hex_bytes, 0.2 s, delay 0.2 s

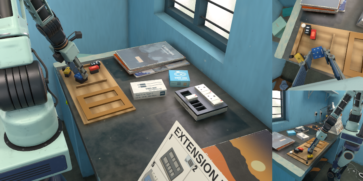R -251 649 1057, 24 91 34, 81 1 -59, 43. Base. Camera 705, 0 58 82, 100 0 0

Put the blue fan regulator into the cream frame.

81A7FF7C6800800800C3A800800800
